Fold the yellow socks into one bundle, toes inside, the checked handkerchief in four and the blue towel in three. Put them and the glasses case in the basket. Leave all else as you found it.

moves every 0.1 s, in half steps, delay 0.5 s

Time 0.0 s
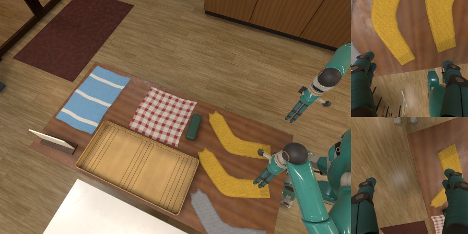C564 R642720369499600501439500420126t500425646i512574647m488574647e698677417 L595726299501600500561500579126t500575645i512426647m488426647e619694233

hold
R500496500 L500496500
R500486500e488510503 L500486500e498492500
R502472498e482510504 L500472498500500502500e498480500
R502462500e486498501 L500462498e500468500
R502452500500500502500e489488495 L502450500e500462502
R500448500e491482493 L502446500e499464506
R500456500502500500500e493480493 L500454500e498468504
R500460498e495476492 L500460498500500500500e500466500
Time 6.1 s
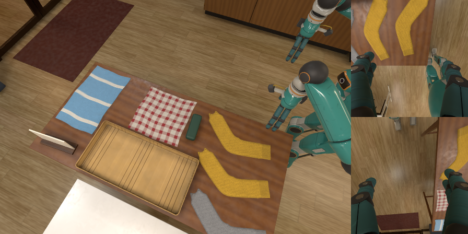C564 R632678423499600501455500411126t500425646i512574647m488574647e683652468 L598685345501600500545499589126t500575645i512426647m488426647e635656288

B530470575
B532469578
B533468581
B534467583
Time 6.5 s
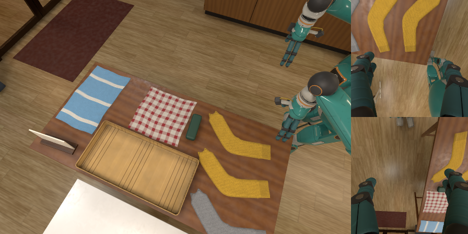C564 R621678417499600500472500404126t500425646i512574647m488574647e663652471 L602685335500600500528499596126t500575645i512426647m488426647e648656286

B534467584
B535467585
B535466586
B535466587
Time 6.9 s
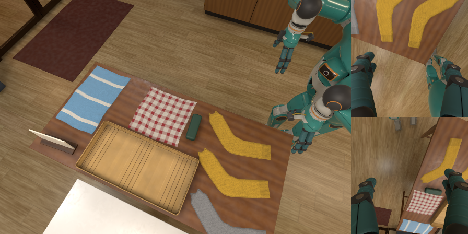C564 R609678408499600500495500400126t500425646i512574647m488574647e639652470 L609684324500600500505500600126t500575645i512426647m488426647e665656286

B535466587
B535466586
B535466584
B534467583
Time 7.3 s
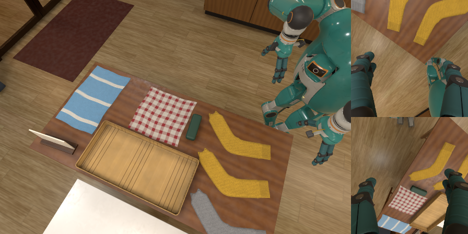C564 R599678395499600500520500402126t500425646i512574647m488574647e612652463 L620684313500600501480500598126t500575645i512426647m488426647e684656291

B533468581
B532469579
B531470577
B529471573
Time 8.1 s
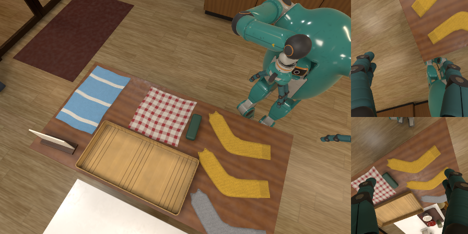C564 R589678363499600500565500424126t500425646i512574647m488574647e568652429 L647684302500600501435500576126t500575645i512426647m488426647e714656313

B521479552
B519481547
B516483541
B514485536
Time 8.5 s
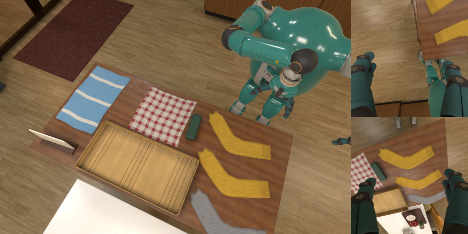C564 R590678350499600499579500439126t500425646i512574647m488574647e556652409 L660685302500600501421500561126t500575645i512426647m488426647e723656327

B512488530
B509490524
B506492518
B504495512
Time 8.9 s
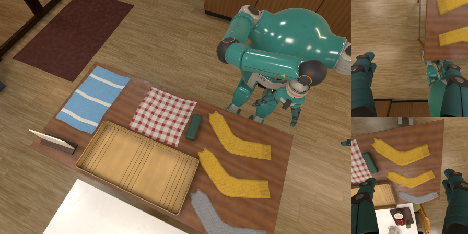C564 R592678340500600499587500451126t500425646i512574647m488574647e550652393 L668685303500600501413500549126t500575645i512426647m488426647e728656338

B502498506
hold
hold
hold
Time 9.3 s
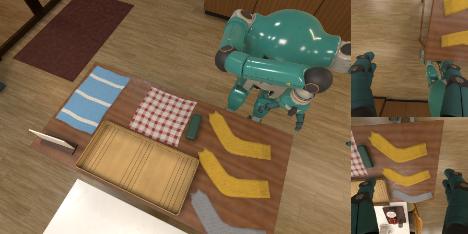C564 R595678335500600499591500459126t500425646i512574647m488574647e547652383 L673685304500600501409500541126t500575645i512426647m488426647e729656344

hold
hold
E489512
E465539
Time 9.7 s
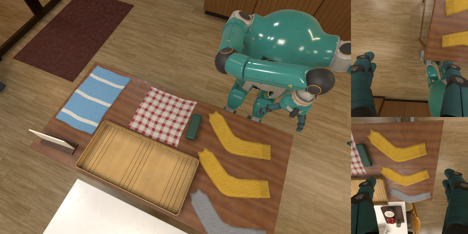C564 R595678334500600499592500460126t500425646i512574647m488574647e547652380 L675685305500600501408500540126t500575645i512426647m488426647e730656346

E436572
E412599
E403609
E413598
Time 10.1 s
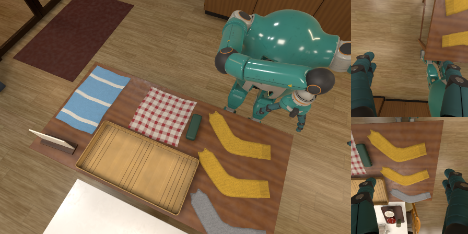C564 R595678334500600499592500460126t500425646i512574647m488574647e547652380 L675685305500600501408500540126t500575645i512426647m488426647e730656346

E439569
hold
hold
hold
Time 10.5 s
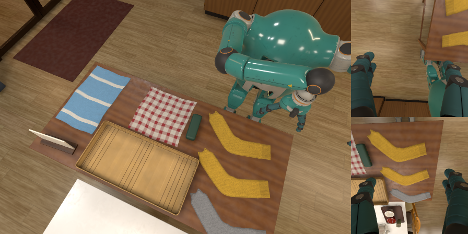C564 R595678334500600499592500460126t500425646i512574647m488574647e547652380 L675685305500600501408500540126t500575645i512426647m488426647e730656346

hold
hold
hold
R484518498500506500500t500501500i500499500m500499500e480498509 L480516493500498500500t500498500i500502500m500502500e491496493
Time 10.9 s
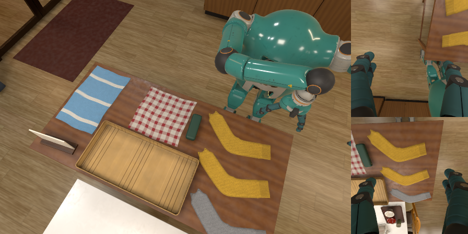C564 R595678334500600499592500460126t500425646i512574647m488574647e547652380 L675685305500600501408500540126t500575645i512426647m488426647e730656346

R463540494500510500500t500510500i500490500m500490500e459494517 L457534486500494500500t500490500i500510500m500510500e479492487
R444558491500516500500t500512500i500488500m500488500e445494525 L433550480500490500500t500488500i500512500m500512500e466496475
R434566489500520500500t500511500i500489500m500489500e442492531 L421556477498488501500t500489500i500511500m500511500
R430572488502520499500t500508499i500490499m500490499e443502530 L417562474498488501500t500492500i500511500m500511500
R430574488501520497500t500507500i500489500m500489500e447520524 L419564473500488500500t500493500i500511500m500511500
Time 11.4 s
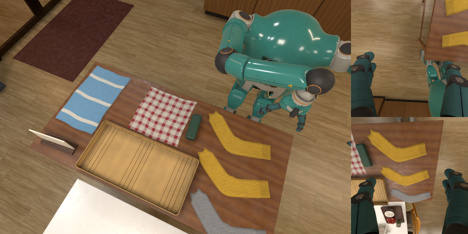C564 R595678334500600499592500460126t500425646i512574647m488574647e547652380 L674685305500600500408500540126t500575645i512426647m488426647e730656346

R431574490499520498500t500506500i500489500m500489500 L419562473500488500500t500494500i500511500m500511500
R431574490500520500500t500506500i500488500m500488500 L417564474498490501500t500494500i500511500m500511500
R431572490500520500500t500507500i500489500m500489500 L416564477498490501500t500494500i500511500m500511500
R430572488500520500500t500507500i500489500m500489500 L418564476498488501500t500493500i500511500m500511500
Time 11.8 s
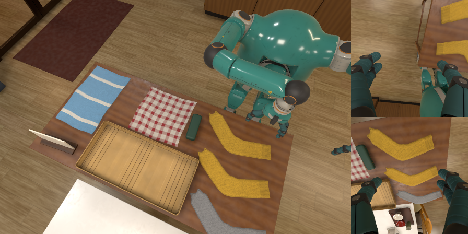C564 R583691332499600499586500449107t500437646i512561647m488561647e537651385 L660696301500600500406500533107t500563646i512439647m488439647e723656341

R430574488500522500500t500508500i500488500m500488500 L417562474498488501500t500492500i500511500m500511500
R430574488500522500500t500509500i500488500m500488500 L417562474498488501500t500491500i500512500m500512500
R431572490500520500500t500509500i500488500m500488500 L417562474498488501500t500491500i500512500m500512500
R431574490500520500500t500509500i500488500m500488500 L418564476498488501500t500491500i500512500m500512500
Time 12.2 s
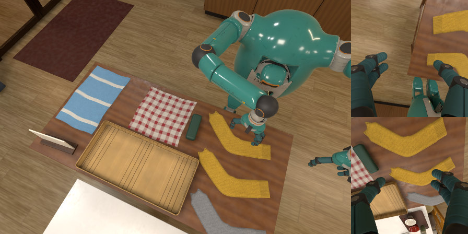C564 R568707330500600500577500437086t500445646i512548647m488548647e526657390 L642710295500600501403500525086t500555646i512452647m488452647e709662333

R437578490501522502500t500509500i500495500m500495500 L421568477498488501500t500491500i500506500m500506500
R444580491499522503500t500512500i500495500m500495500 L428570478498488501500t500489500i500506500m500506500
R458578494498514501500t500512500 L445574482t500488500
R472576496t500502500 L461576486498496501500t500498499i500502499m500502499
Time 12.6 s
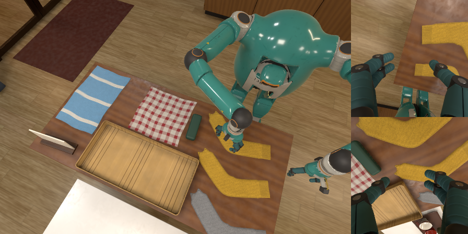C564 R553722327500600500566500425063t500454646i512535647m488535647e519666393 L624723290500600501401500516064t500546646i512465647m488465647e692669328

R488574498t500507498i500492498m500492498 L479578491t500492498i500507498m500507498
R496572500t500504500i500499500m500499500 L492576497t500496500i500501500m500501500
R500560500t500508498i500495499m500495499 L499564498t500492498i500504499m500504499
R500542500t500514497i500492498m500492498 L500544500t500486496i500509498m500509498
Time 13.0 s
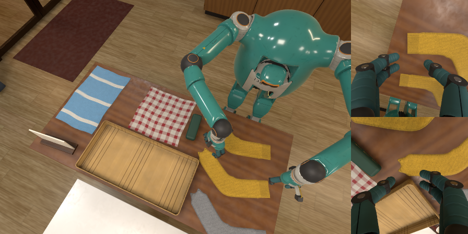C564 R540739325500600500554500416044t500466646i512527647m488527647e516675395 L608738286500600500400500507044t500535646i512474647m488474647e673676327

R500522500t500501500i500502500m500502500 L500522500t500499500i500498500m500498500
Li500496501m500496501
hold
hold
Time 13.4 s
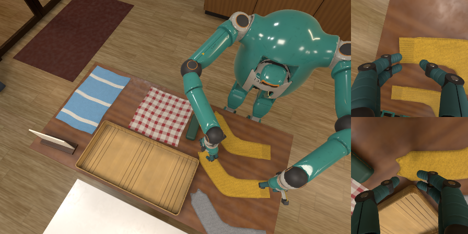C564 R537755325500600500554500416032t500473645i512522646m488522646e516684396 L604755285500600500400500506032t500527645i512478646m488478646e664685329

R502502499 L500504500
R504514500 L497516499
R506526500 L497526499
R506528500 L497528499
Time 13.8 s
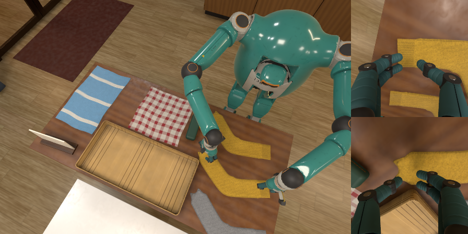C564 R537759325500600500554500416028t500476645i512522646m488522646e517687396 L604759285500600500400500506029t500524645i512478646m488478646e664688329

R506520500 L499520498
R503514501 L499514498
R500510500 L498510501
R500508500 L498508501
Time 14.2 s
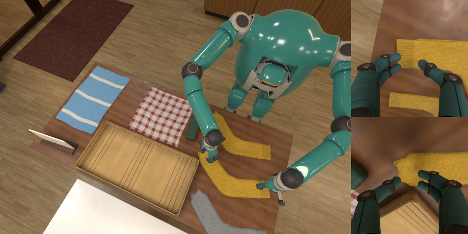C564 R538761325500600500554500416032t500475645i512524646m488524646e517688395 L604761285500600500400500506032t500525645i512476646m488476646e663689329

R500508500 L500508500
R500508500 L502508499
R500508500 L500508500
R500508500 L500508500
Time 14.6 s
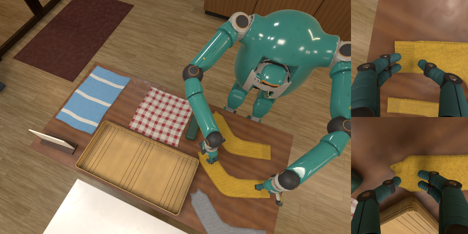C564 R538765325500600500554500416032t500475645i512524646m488524646e518691395 L604765284500600500400500506032t500525645i512476646m488476646e661691330

R500508500 L500508500
R500508500 L500506500
R500508500 L500506500
R500508500 L500508500
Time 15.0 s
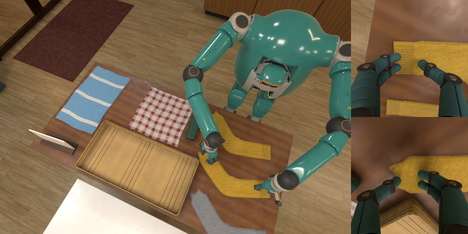C564 R538767325500600500554500416032t500475645i512524646m488524646e519692395 L604767284500600500400500506032t500525645i512476646m488476646e661692331

R500508500 L500508500
R501510502i500501501m500501501 L500508500
Rm500502501 L499508498
Ri500502501 L497508499
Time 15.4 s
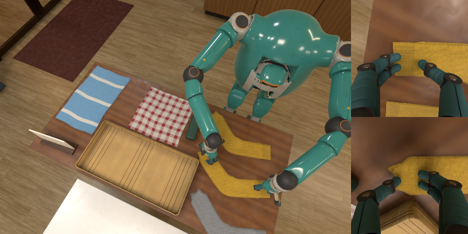C564 R538769325500600500554500416032t500475645i512524646m488524646e519693395 L604769284500600500400500506032t500525645i512476646m488476646e660693331

L497508499
R501508502i500503501 L499508498
Rt500503501i500498501m500498501 L499508498t500497500i500504500m500504500
R502508499t500504501i500496501m500497501 Lt500496500
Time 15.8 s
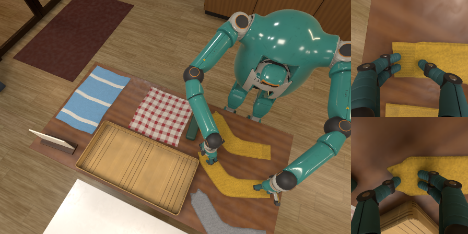C564 R539769325500600499554500416031t500475645i512523646m488523646e519693395 L604770285500600500400500506032t500525645i512476646m488476646e660694331

R503508497t500504500m500496500 L496508500i500505500
R503508497t500506500i500495500m500495500 L494508500t500496500i500504500m500504500
R503508497t500506500i500495500m500495500 L494506500t500497501i500504501m500504501
R502508495i500495500 L494506500t500497501i500504501
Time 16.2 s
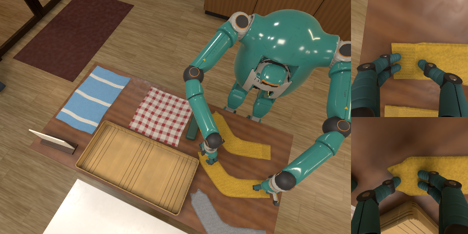C564 R539769325500600499554499416031t500475645i512523646m488523646e519693395 L603771285500600500400500506032t500525645i512476646m488476646e659695332

R502508495t500505500i500495500m500496500 L493506499t500497501i500504501m500504501
R503506497t500505500i500495500m500496500 L493506499t500496500i500506500m500505500
R502506495t500505500i500495500m500496500 L493506499t500496500i500506500m500505500
R502506495t500505500i500496500 L494506500t500496500i500506500m500505500
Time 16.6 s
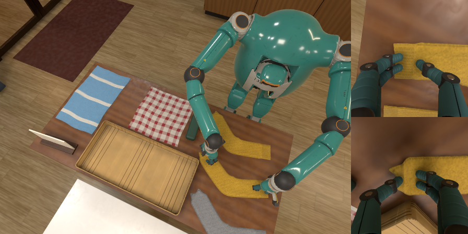C564 R539769324500600500554500416022t500479646i512519647m488519646e520693394 L603772285500600499400500506023t500520645i512481646m488480646e658695332

R502506495t500505500i500496500m500496501 L494506500t500496500i500505500m500505500
R502506495t500505500i500496500 L494506500t500496500i500505500m500505500
R502506495t500505500i500496500m500497500 L494506500t500496500i500505500m500505500
Rt500505500i500496500m500496500 L496506500t500496500i500505500m500504500
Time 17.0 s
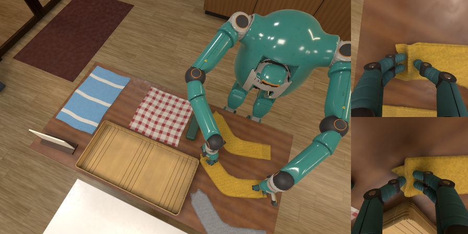C564 R540769323500600500554500416011t500485645i512513646m488514646e521693393 L601771285500600499400500506014t500516645i512486647m488484647e656695332

Rt500505500i500496500m500496500 Lt500496500i500505500m500505500
R500508500t500505500i500496500 L498508501t500496500i500506500m500505500
Rt500500499i500495500m500495500 Lt500495500i500506499m500505500
Rt500500499i500495500m500495500 L500508500503500501500t500500499i500502499m500506500
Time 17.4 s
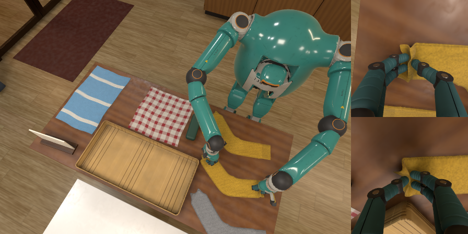C564 R541769322500600500554500416001t500491645i512509646m488509646e522694392 L600771285500600499400500506004t500511645i512491647m488490646e655695333

Ri500494499m500494499 L500510500m500507499
Rm500494500 Lt500492496i500508497m500506497
Rt500508496i500494497m500495497 Lt500480491i500515493m500513493
Rt500519490i500487493m500487493 Lt500471484i500522488m500519488
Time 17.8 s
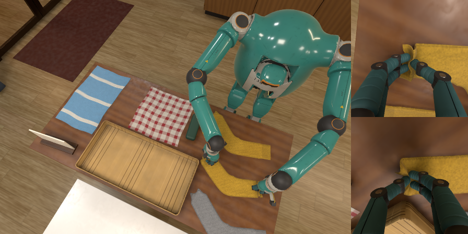C564 R541769322500600500554500416000t500493646i512507647m488508647e522693392 L600771285500600499400500506000t500510646i512494648m488493647e654695333

Rt500528483i500480488m500480488 Lt500470482i500524487m500522487
Rt500528482i500479487m500479488 Li500523487m500521488
Rt500527483i500479488
Rt500526484
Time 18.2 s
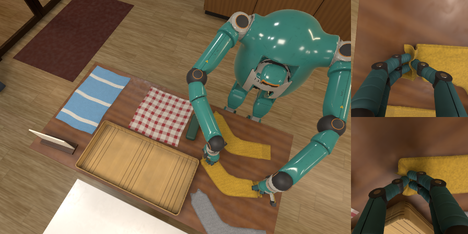C564 R541769321500600499554499416000t500491646i512503647m488505647e523693392 L600771284500600500400500506000t500511646i512495647m488495647e654695333

R499502503 L501504502
R502484514 L505486511
R505462528 L507462523
R512440549 L513442540
R519436570t500515490i500487493m500489494 L516438558500500500500
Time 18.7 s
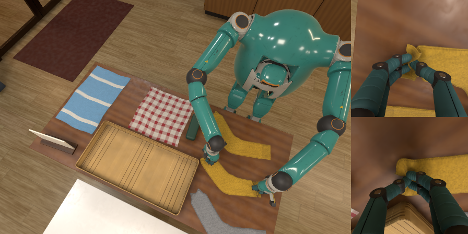C564 R541769322500600500554500416000t500495644i512502646m488504646e523694392 L600771285499600500400499506000t500509645i512496647m488496646e654695333

R519450587 L521454569
R521468591t500515490m500489494e453472552 L520468574
R518482579t500516490i500484491m500486493 L517482562
R513486557t500489505i500509503m500509504 L513488547
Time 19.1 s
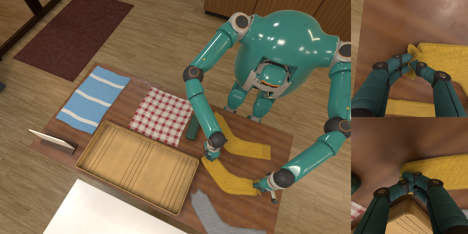C564 R542763326500600500554500416000t500505640i512495642m488494641e519691394 L601766288500600500400500506000t500509645i512496647m488496646e659693331

R507496532t500489505 L508496525
Ri500508503
hold
R500502500502498499500t500491504i500507503m500508503
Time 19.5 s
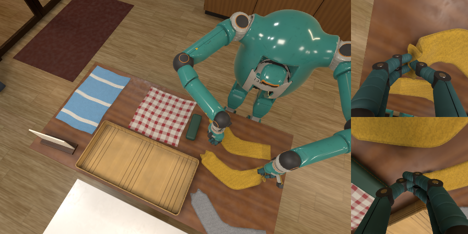C564 R546753343499600499554499416000t500506640i512495643m488495642e508684405 L605756302499600499400499506000t500509645i512496647m488496646e674687327

Rt500490504
hold
Ri500508503m500509504
Rt500490503
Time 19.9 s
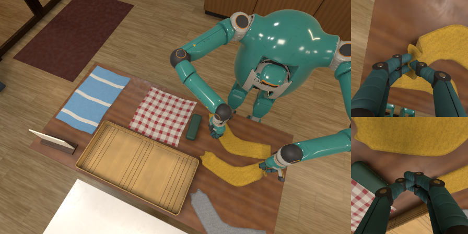C564 R547752349500600499554500416000t500504641i512498644m488497644e505682410 L606755306500600500400500506000t500509645i512496647m488496646e678686327

R502502499 L500504500
hold
R500502500t500492503m500509504
Rt500492503i500508504
hold
R500502500t500492502
